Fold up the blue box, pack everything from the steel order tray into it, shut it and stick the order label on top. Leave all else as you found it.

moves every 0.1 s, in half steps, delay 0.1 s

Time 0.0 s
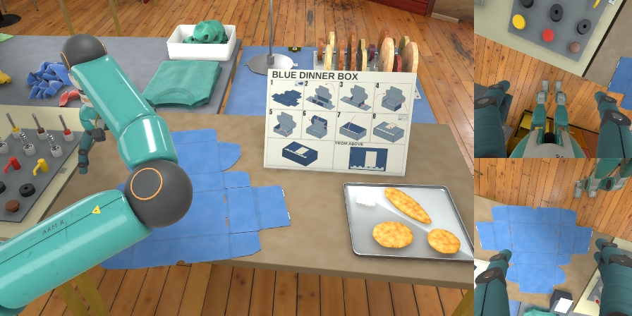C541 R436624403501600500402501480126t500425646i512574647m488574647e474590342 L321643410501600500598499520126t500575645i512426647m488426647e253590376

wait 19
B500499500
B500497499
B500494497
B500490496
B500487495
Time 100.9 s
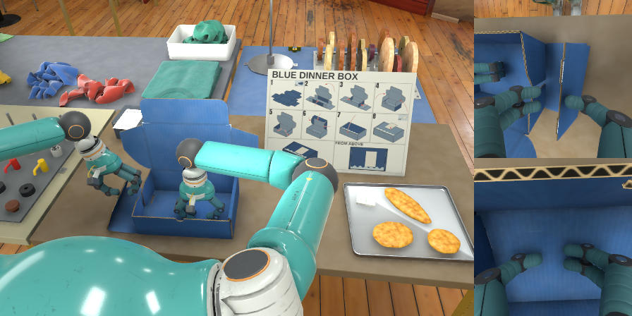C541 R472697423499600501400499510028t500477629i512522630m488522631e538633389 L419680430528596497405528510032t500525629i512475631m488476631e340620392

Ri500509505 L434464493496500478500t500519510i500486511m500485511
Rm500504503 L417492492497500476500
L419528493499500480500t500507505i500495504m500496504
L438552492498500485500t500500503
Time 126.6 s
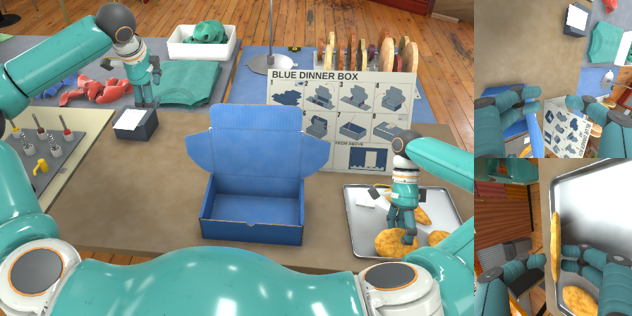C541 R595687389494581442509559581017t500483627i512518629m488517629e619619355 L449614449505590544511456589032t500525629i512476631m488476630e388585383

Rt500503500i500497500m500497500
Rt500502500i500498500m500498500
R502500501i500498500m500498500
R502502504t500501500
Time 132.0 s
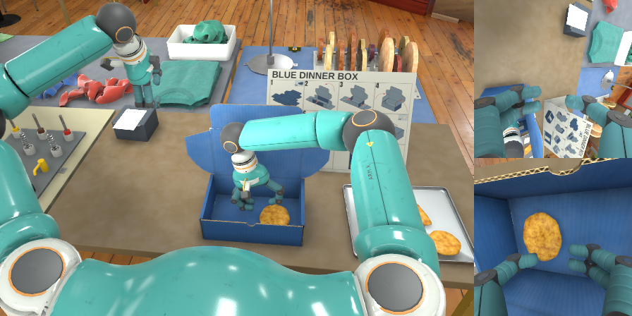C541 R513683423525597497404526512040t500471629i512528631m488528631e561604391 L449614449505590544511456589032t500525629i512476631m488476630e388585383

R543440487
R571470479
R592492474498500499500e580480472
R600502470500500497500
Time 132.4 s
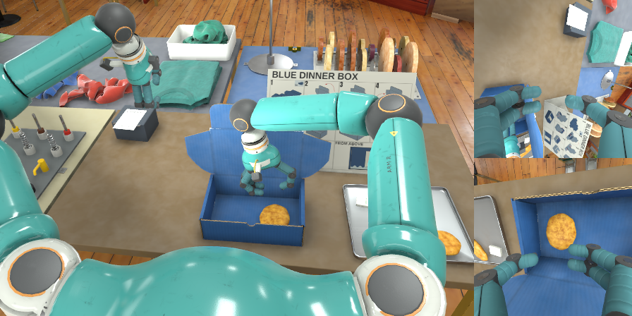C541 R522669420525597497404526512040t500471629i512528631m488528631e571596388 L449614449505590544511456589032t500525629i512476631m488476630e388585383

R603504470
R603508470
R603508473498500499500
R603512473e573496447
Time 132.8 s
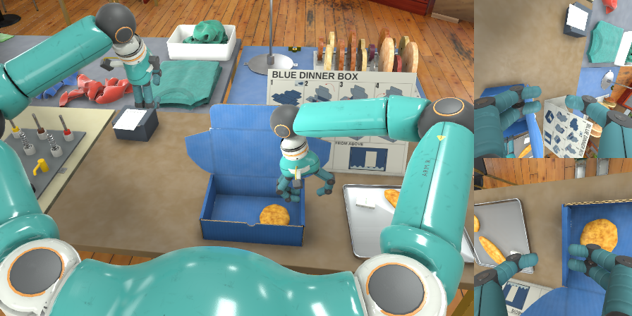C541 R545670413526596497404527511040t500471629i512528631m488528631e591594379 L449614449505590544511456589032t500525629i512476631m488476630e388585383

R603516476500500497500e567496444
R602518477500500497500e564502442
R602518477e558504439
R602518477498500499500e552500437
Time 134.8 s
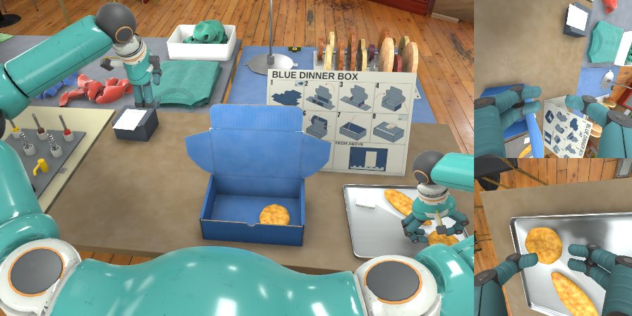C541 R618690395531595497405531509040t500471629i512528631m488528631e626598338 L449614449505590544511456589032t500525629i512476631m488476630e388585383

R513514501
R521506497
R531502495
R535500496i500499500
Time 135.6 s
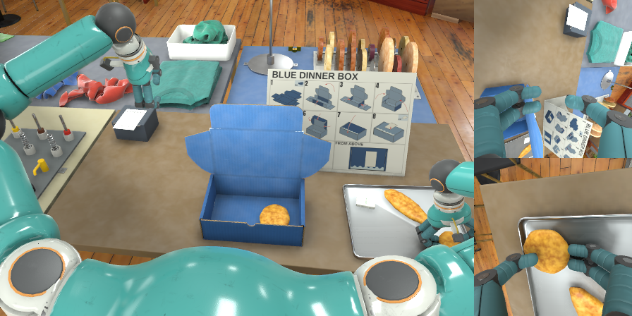C541 R628695394530595497405530509040t500471629i512528630m488528630e626598336 L449614449505590544511456589032t500525629i512476631m488476630e388585383

R508494499499500492500
R504488501501500487500i500499500
R502482501499500483500
R500478500497500479500m500499500
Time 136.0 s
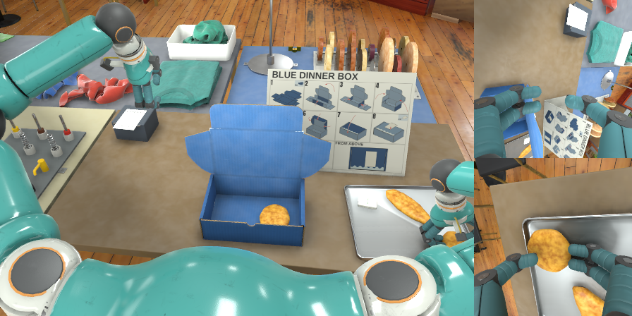C541 R630693394535593497407536509041t500471629i512528631m488529631e626598336 L449614449505590544511456589032t500525629i512476631m488476630e388585383

R503474500497500476500
R506472500498500477500
R510472498497500482500
R515472498499500486500
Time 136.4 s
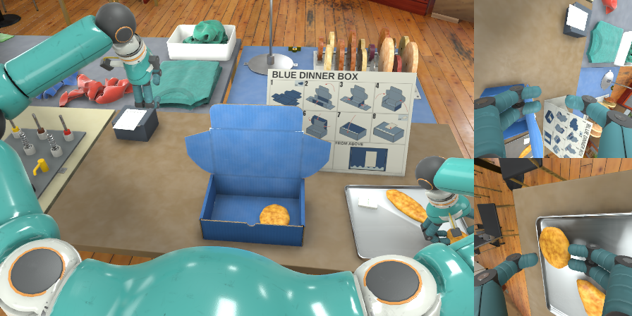C541 R631687394550586495414551508041t500471629i512528631m488528631e625598338 L449614449505590544511456589032t500525629i512476631m488476630e388585383

R517474499499500489500
R520484499
R520492499498500496500
R514498499
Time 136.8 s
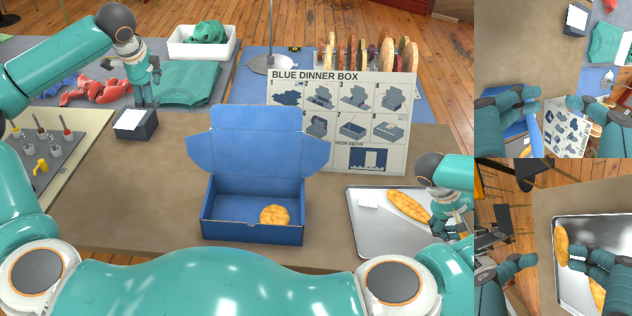C541 R635682394557582495419557508040t500471629i512528631m488528631e626597337 L449614449505590544511456589032t500525629i512476631m488476630e388585383

hold
hold
R500500500
R500502500t500504500i500496500m500496500
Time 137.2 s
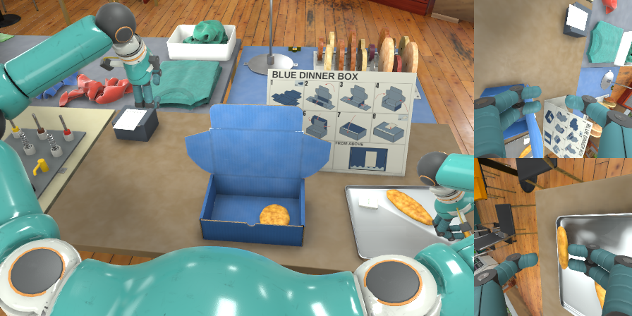C541 R637682394558581494419559507040t500471629i512528631m488528631e626597337 L449614449505590544511456589032t500525629i512476631m488476630e388585383

R503510500t500512500i500488500m500488500
R506518500t500501500i500499500m500499500
R508522499t500502499i500498499m500498499
R510522498t500502498i500499498m500498498
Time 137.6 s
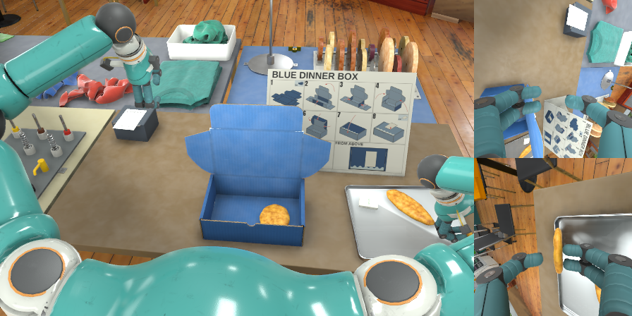C541 R638684394558581494419559507029t500476630i512522631m488522631e626597338 L449614449505590544511456589032t500525629i512476631m488476630e388585383

R507516498i500496499
R500510500t500504499i500497499
R497508500t500503500i500497500m500497500
R497506500t500503500
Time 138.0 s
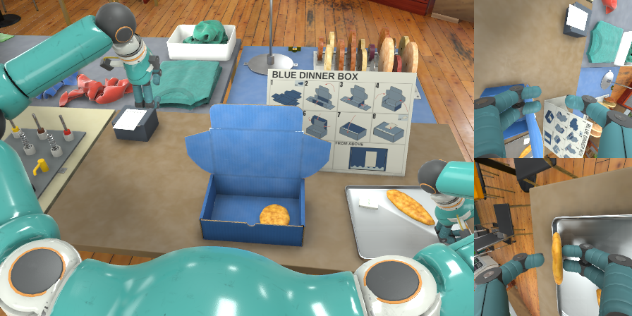C541 R638687393558581494419559507023t500480628i512520629m488520629e626599339 L449614449505590544511456589032t500525629i512476631m488476630e388585383

Ri500497500m500497500
Rt500503499i500497500m500497500
Rt500503499
Ri500497500m500497500
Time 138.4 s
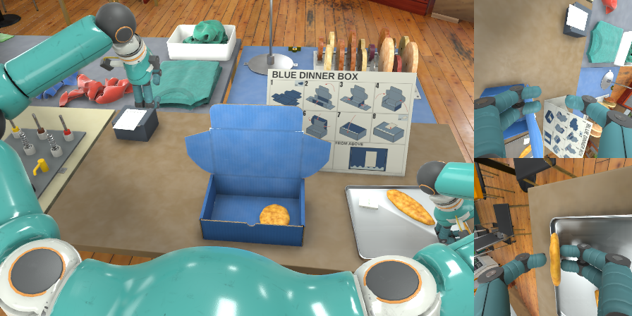C541 R638688393558581494419559507017t500483628i512517629m488517629e625599339 L449614449505590544511456589032t500525629i512476631m488476630e388585383

Rt500501500i500498500m500498500
R497500500t500502500i500498500m500498500
R497502500t500503500i500498500m500497500
Ri500497500
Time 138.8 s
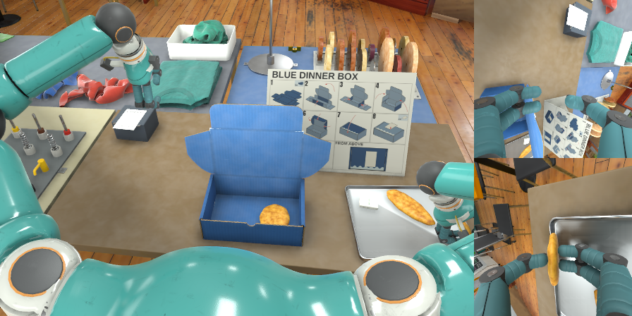C541 R638688393558581494419559507012t500485627i512514629m488515629e625599339 L449614449505590544511456589032t500525629i512476631m488476630e388585383

Rt500503499i500497499m500497499
R500500500i500497499m500497499
Rt500503499i500497499m500497499
R500496500m500497499
R499462502m500497499
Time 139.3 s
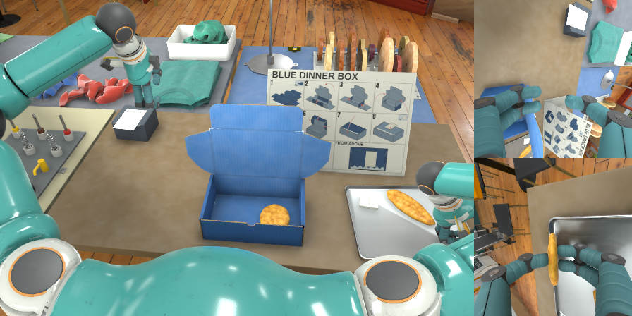C541 R638688393558581494419559507009t500487627i512513629m488513629e625599339 L449614449505590544511456589032t500525629i512476631m488476630e388585383

R493426502t500503499i500497499e504468477
R469428505m500497499
R443448511
R420472515499500502500t500503499i500497499m500496499
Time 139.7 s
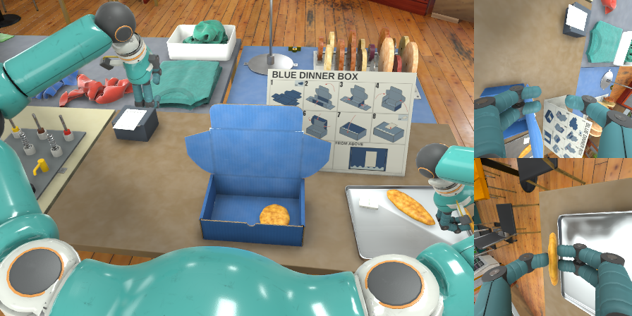C541 R633675394558581494419558507008t500487628i512512630m488513630e625594336 L449613449505590544511456589032t500525629i512476631m488476630e388585382

R406482519500502503500
R402486521
R401486520500500503500t500504499i500496499e467492562
R399486521500500503500
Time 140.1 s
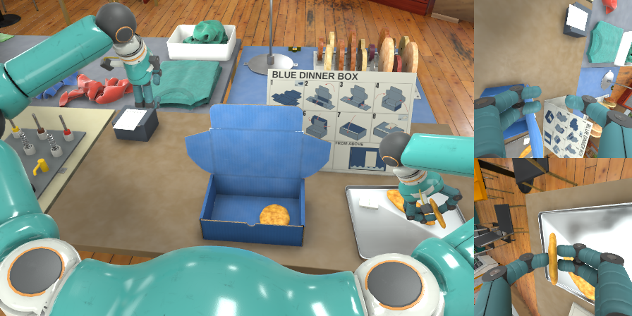C541 R612671399557582494418557508008t500487628i512512630m488512630e622594346 L449614449505590544511456589032t500525629i512476631m488476630e388585383

R401486520500502503500
R401486520
R402486521500500503500
R402486521500500503500
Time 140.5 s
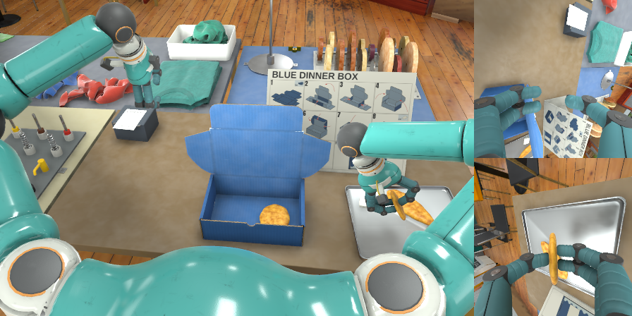C541 R590668403555583494417556508007t500488628i512512630m488512630e612593360 L449614449505590544511456589032t500525629i512476631m488476630e388585383

R401486520500502503500e440494559
R401488520500502503500e434494557
R402488521500500503500e433498553
R402486521500500503500e423488549
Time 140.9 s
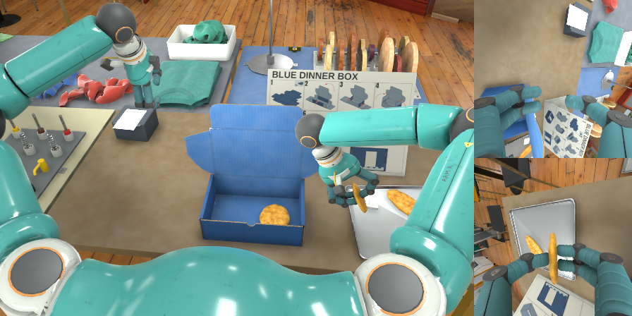C541 R568665408553584494416554509007t500488628i512512630m488512630e599593373 L449614449505590544511456589032t500525629i512476631m488476630e388585383

R402490521500500503500e417480544
R401490525502500504500e415488540
R403496529e418504537
R403502532500502503500e414514534
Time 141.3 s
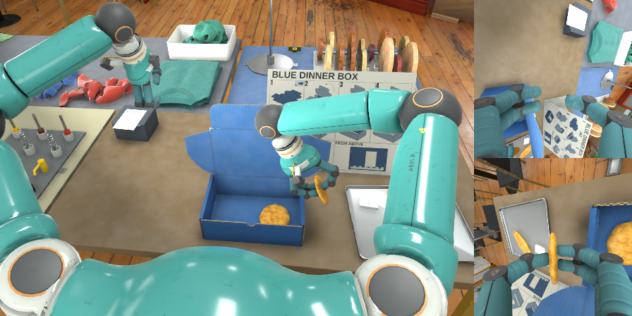C541 R546663413552585494415552509007t500488628i512512630m488512630e581590383 L449614449505590544511456589032t500525629i512476631m488476630e388585383

R405504534e413514527
R417514528500500503500
R434528524
R460546516500500503500
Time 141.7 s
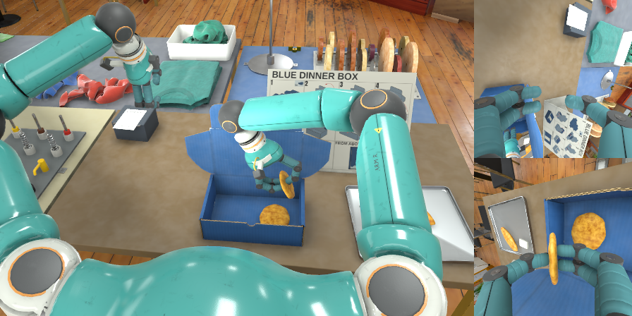C541 R527665420550586493414551510007t500488628i512512630m488512630e562594390 L449614449505590544511456589032t500525629i512476631m488476630e388585383

R483560507
R496568502
R500564500
R500550500e493522502
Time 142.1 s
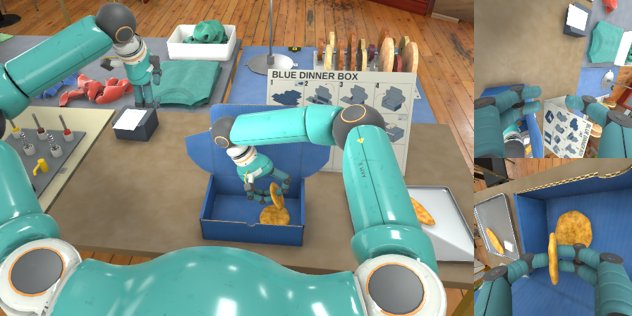C541 R523679421550587493414550510007t500488628i512512630m488512630e556603392 L449614449505590544511456589032t500525629i512476631m488476630e388585383

R500532500
R498516499
hold
hold
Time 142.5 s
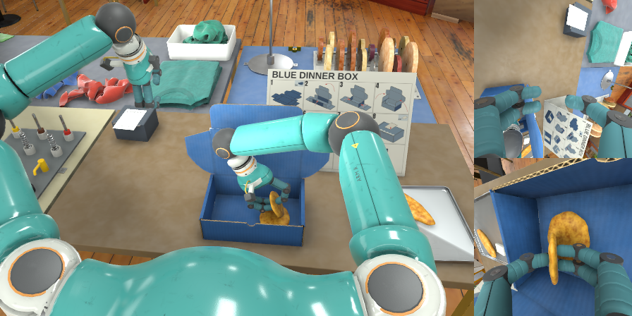C541 R523685421550587493414550510007t500488628i512512630m488512630e554607392 L449614449505590544511456589032t500525629i512476631m488476630e388585383

hold
Rt500502499i500498499m500497499
R503500500t500501500i500499500m500499500
R500502500502500501500t500499500i500501500m500501500
R494506500502500504500t500497500i500503500m500503500
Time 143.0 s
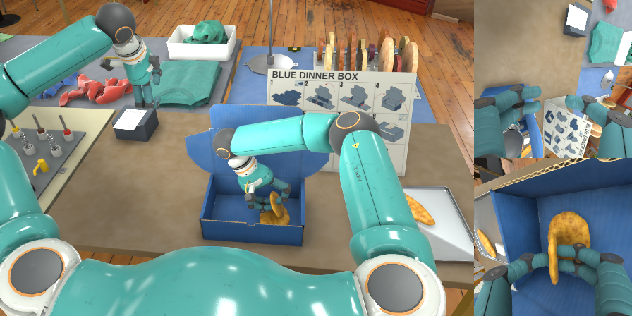C541 R523685421549587494414550510008t500487629i512512631m488513631e555607392 L449614449505590544511456589032t500525629i512476631m488476630e388585383

R487510502501500508500t500496500i500504500m500504500
R485512502502500513500t500492500i500507499m500507499
R485514502502500515500t500485502i500515500m500514500
R485516502501500517500t500483502i500516501m500516501
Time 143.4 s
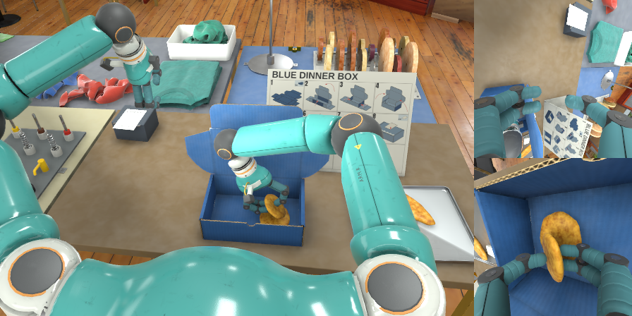C541 R520687422543590495411543511020t500481629i512518630m488518630e556608392 L449614449505590544511456589032t500525629i512476631m488476630e388585383

R480516501501500517500m500512502
R477516502502500515500i500507501m500507501
R473510503502500513500
R473504503502500510500m500501500
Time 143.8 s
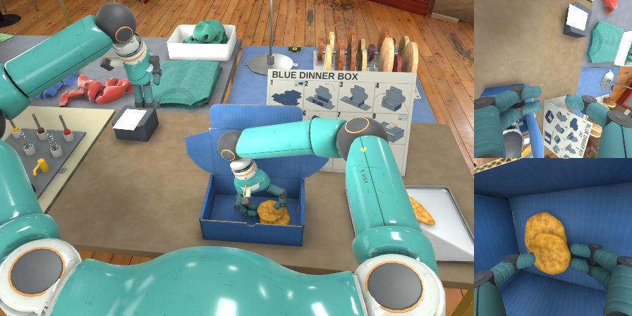C541 R515691422532595496406532512049t500466631i512532632m488532632e558610392 L449614449505590544511456589032t500525629i512476631m488476630e388585383

R477498502501500508500
R483486501501500508500
R490450502
R500414500e511446496
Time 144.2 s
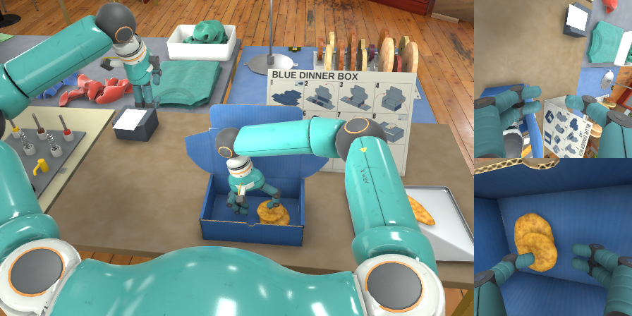C541 R511688423526597497404526512050t500466631i512533632m488533632e558611392 L449614449505590544511456589032t500525629i512476631m488476630e388585383

R511406496500498500500e519440493
R525420493499496502500e533452489
R554450486499492504500e563468483
R581480477498486506500e592482474
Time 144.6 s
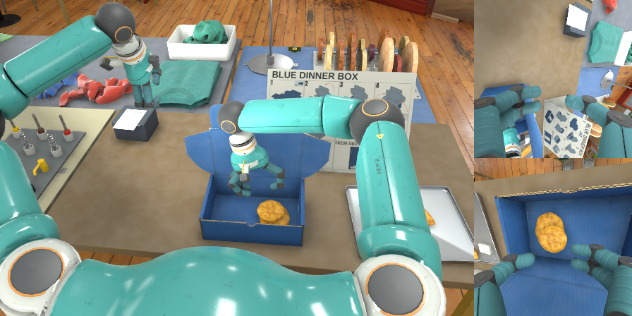C541 R514670422525597498404525509050t500466631i512533632m488533632e563599391 L449614449505590544511456589032t500525629i512476631m488476630e388585383

R595498474496482507500e604492466
R600504473498482509500e606496457
R602506472498482509500e604496447
R602504475496482507500
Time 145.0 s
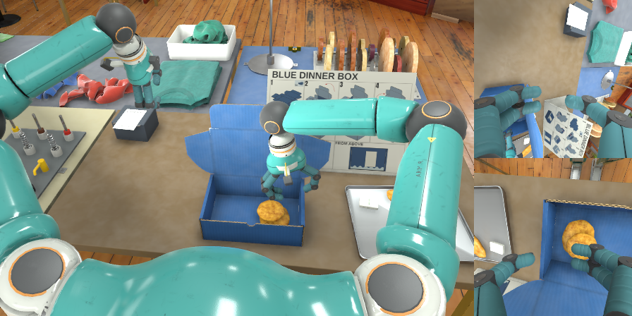C541 R535669416519598500402519496050t500466631i512533632m488533632e585597383 L449614449505590544511456589032t500525629i512476631m488476630e388585383

R602508483496484507500
R602512496499484507500
R600516510499482507500
R599520520498482509500
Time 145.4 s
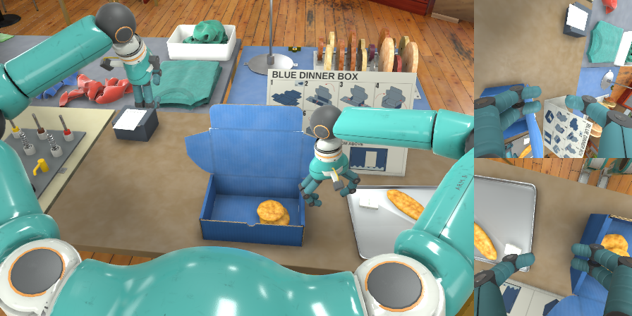C541 R558671413513599500402513483050t500466631i512533632m488533632e605597369 L449614449505590544511456589032t500525629i512476631m488476630e388585383

R601520524498482509500e539506455
R601520524499482507500e533502459
R601520524499482507500
R601522524499482507500
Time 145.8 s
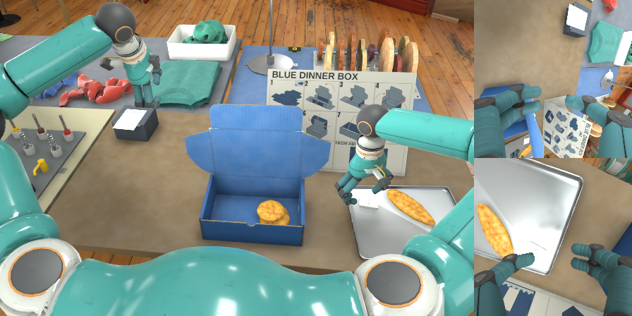C541 R580676418507600500405507470050t500466631i512533632m488533632e615599359 L449614449505590544511456589032t500525629i512476631m488476630e388585383

R600516526499482507500
R599520523499482507500
R601522524499482507500
R594520523499482507500e499516504
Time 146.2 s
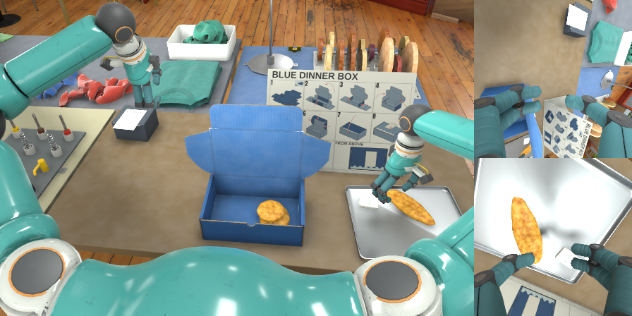C541 R603680423501600499410500457050t500466631i512533632m488533632e619603354 L449614449505590544511456589032t500525629i512476631m488476630e388585383

R558512513
hold
R498502499501498498500
hold
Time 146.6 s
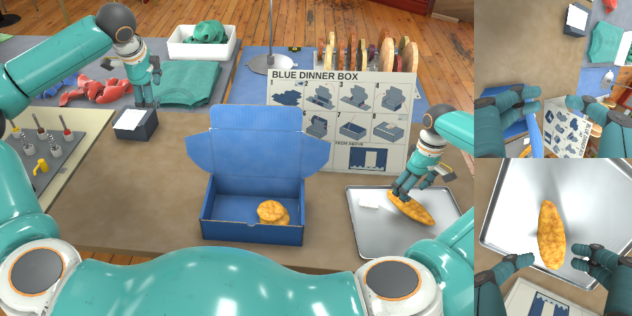C541 R613682425498600499413498451050t500466631i512533632m488533632e619605355 L449614449505590544511456589032t500525629i512476631m488476630e388585383

R500506500
R503534500500496500500
R507560498500492500500
R504554498
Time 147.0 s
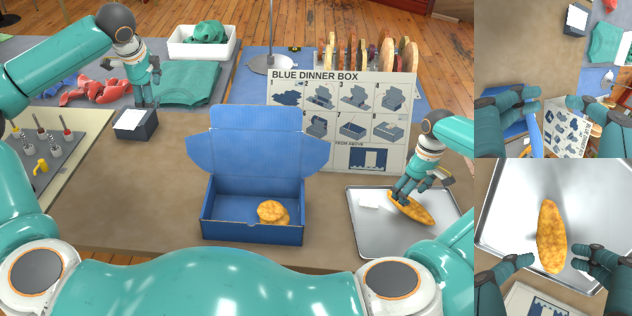C541 R613688425498600499414498449050t500466631i512533632m488533632e619606355 L449614449505590544511456589032t500525629i512476631m488476630e388585383

R501534498
R500524500
R500522500
R500514500
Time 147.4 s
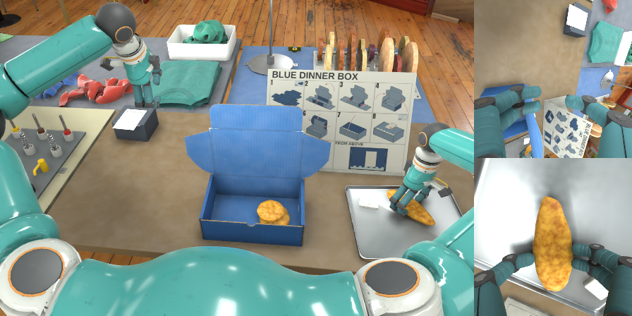C541 R614695425499600499415498448050t500466631i512533632m488533632e618611356 L449614449505590544511456589032t500525629i512476631m488476630e388585383

hold
R500508500
Ri500499500m500499500
Rt500502500i500498500m500498500
Rt500504499i500496499m500496499
Rt500505499
hold
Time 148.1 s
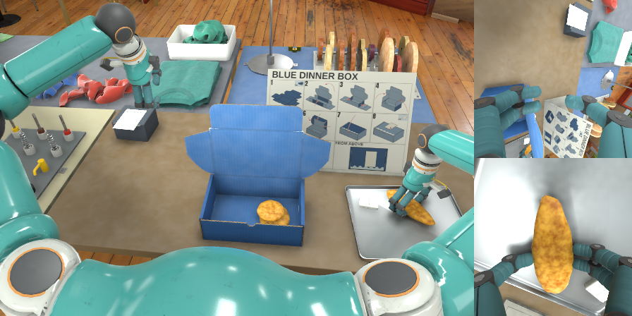C541 R614696425498600499415498448051t500466630i512534631m488533631e618611356 L449614449505590544511456589032t500525629i512476631m488476630e388585383

R501504498
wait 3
R500496500
R500482500
R498454499
R490430496i500497500
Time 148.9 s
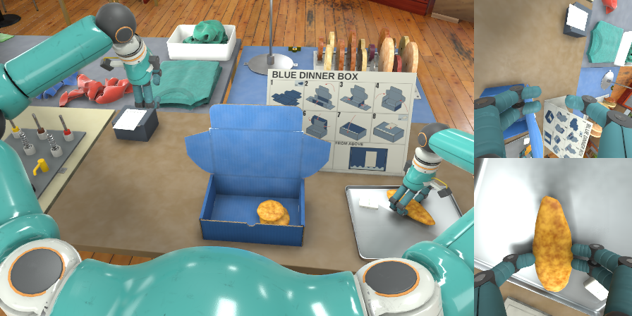C541 R614694425499600499415498448048t500467630i512532631m488532631e618611356 L449614449505590544511456589032t500525629i512476631m488476630e388585383

R463434491500498500500t500504499m500497500
R435454486i500496500
R415470482i500496499
R406478480497498500500e495480503
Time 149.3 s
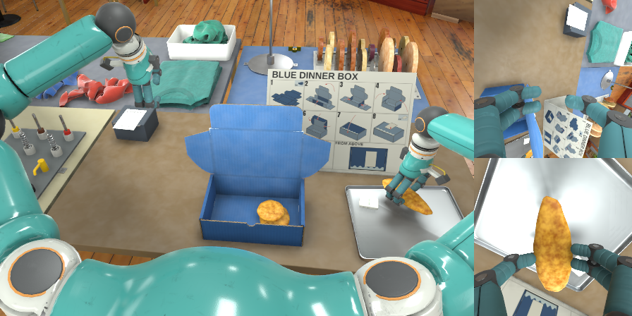C541 R606682423499600499415498447047t500468630i512532632m488532632e620605353 L449614449505590544511456589032t500525629i512476631m488476630e388585383

R403480477499496502500m500497499e491482511
R402480478500496500500e489484512
R402480478500496500500
R403480477
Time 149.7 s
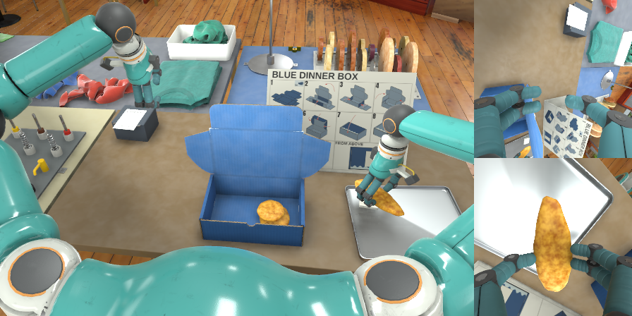C541 R585677419499600499416499445047t500468630i512532632m488531632e618601355 L449614449505590544511456589032t500525629i512476631m488476630e388585383

R402480478499498502500
R404482480499496502500
R402482481
R402484484500496500500e458492545
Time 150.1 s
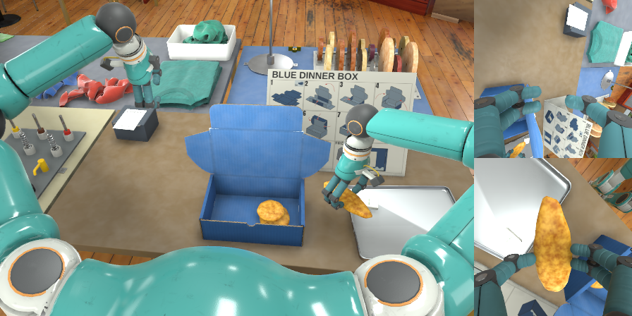C541 R563673414499600499418498443047t500468630i512532632m488531632e613600361 L449614449505590544511456589032t500525629i512476631m488476630e388585383

R403490495e450492552
R401496507500498500500e439500558
R400502514497496500500e432508560
R402498518e426506555
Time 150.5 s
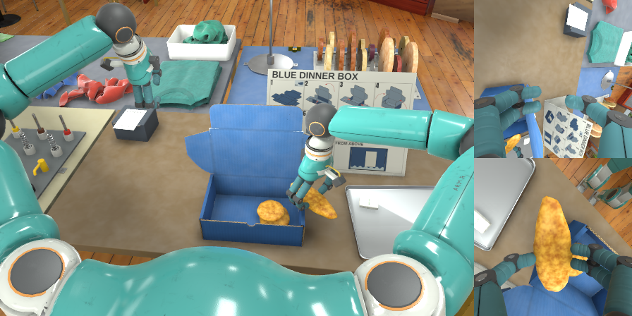C541 R541671413499600499419498442047t500468630i512532632m488531632e602599373 L449614449505590543511456589032t500525629i512476631m488476630e388585383

R401502517500498500500e425508549
R401502517502496501500e418506545
R403506517
R408506518502498501500
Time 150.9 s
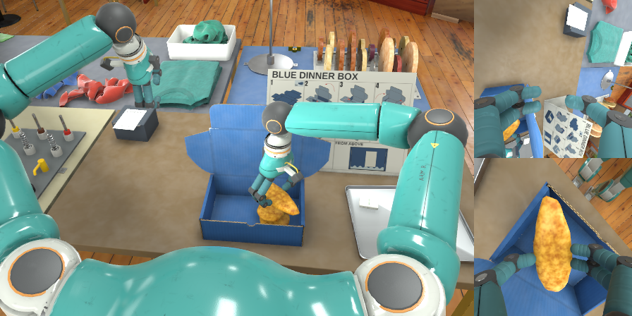C541 R519671417499600498420498440047t500468630i512532632m488531632e584601384 L449614449505590544511456589032t500525629i512476631m488476630e388585383

R429524512
R455542506500498500500
R479558503
R493568502e490534505
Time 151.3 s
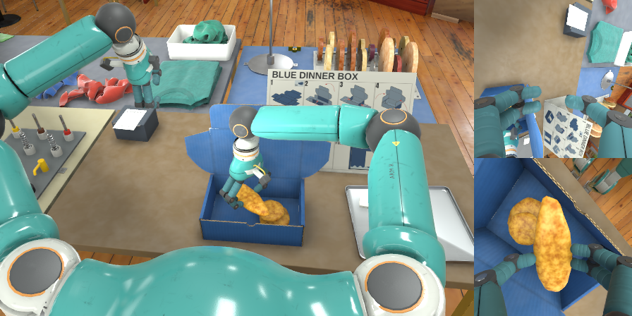C541 R503676420499600498421498439047t500468630i512532632m488531632e570605390 L449614449505590544511456589032t500525629i512476631m488476630e388585383

R502570501502500501500e496534502
R500562500e496532502
R500546500
R501532498
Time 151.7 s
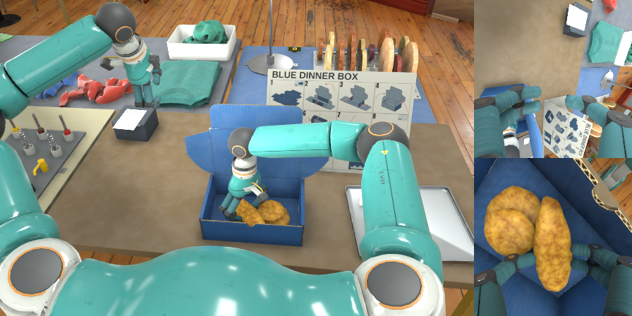C541 R502691420499600499421498438047t500468630i512532632m488531632e568613391 L449614449505590544511456589032t500525629i512476631m488476630e388585383

R501514498
hold
hold
hold
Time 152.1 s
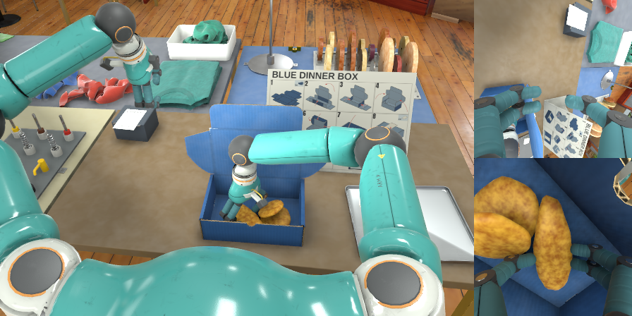C541 R502695420499600499421498438046t500468630i512531631m488531632e567615391 L449614449505590544511456589032t500525629i512476631m488476630e388585383

Rt500502500i500499500m500499500
R502500501t500500501i500499500m500500501
R502496501t500499501i500502502m500502502
R500492500t500497504i500503504m500503504
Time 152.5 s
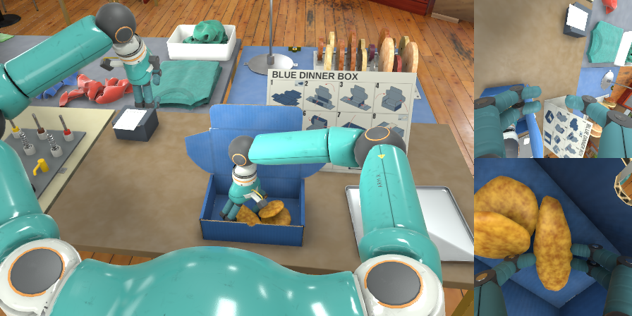C541 R502695420499600499421498438046t500468630i512532632m488532632e567615391 L449614449505590544511456589032t500525629i512476631m488476630e388585383

R500488500t500496505i500504506m500504506
R500482500t500494508i500505507m500505507
R500464500t500494506i500504505m500504505
R500448500
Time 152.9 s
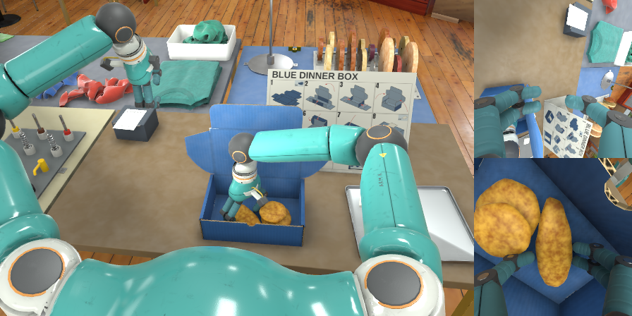C541 R502692420499600499421498438056t500464636i512537638m488537638e568614391 L449614449505590544511456589032t500525629i512476631m488476630e388585383

R500462500i500501501m500501501
R500486500
hold
R500500500
